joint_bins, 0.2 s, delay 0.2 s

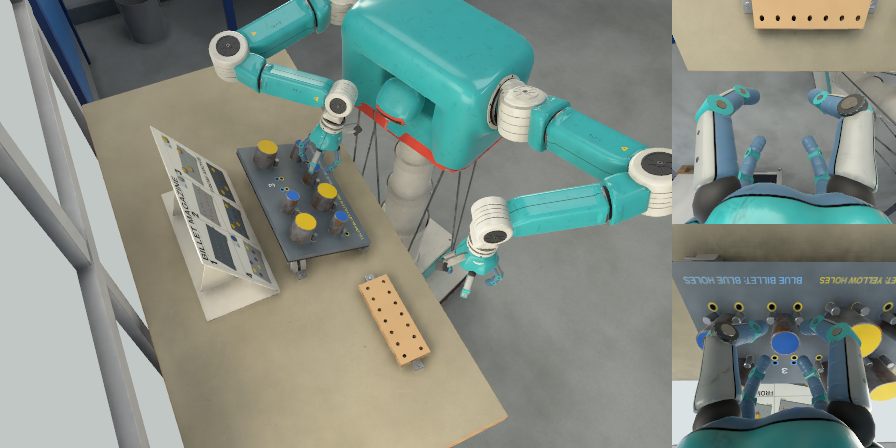R joints 79 32 -84 136 62 -100 93, 299 -104 129, 32 -11 -94, 86 44 25, 50, tips 0 -32 123, 32 0 123, 0 32 123, -32 0 123. L joints 97 102 -100 130 -80 75 -21, 323 402 216, 0 1 -100, 43 -90 0, 70, tips 0 42 123, 42 0 123, 0 -42 123, -42 0 123. Torso joints 509. Base. Camera 926 605 1303, -38 -38 -84, -71 70 0

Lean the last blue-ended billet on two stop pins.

127 162 138 132 151 140 98 101 128 128 128 128 128 128 128 128 128 128 128 128 127 128 127 128 127 127 128 141 128 128 128 128 128 128 128 128 128 128 128 128 129 128 128 128
